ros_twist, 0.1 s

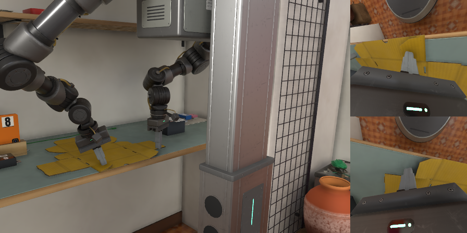R 330 -83 28, 0 0 -100, -40 92 0, 0. L 333 177 21, -1 -37 -93, 43 83 -34, 0. Base. Camera -597 725 415, 70 -68 -21, -69 -72 2

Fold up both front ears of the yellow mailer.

right_twist: {linear: {x: 0.000, y: 0.006, z: -0.042}, angular: {x: 0.00, y: 0.00, z: 0.00}}
right_gripper: {position: 0.000}
left_twist: {linear: {x: 0.000, y: 0.000, z: 0.000}, angular: {x: 0.00, y: 0.00, z: 0.00}}
left_gripper: {position: 0.000}
cmd_vel: {linear: {x: 0.000, y: 0.000}, angular: {z: 0.00}}
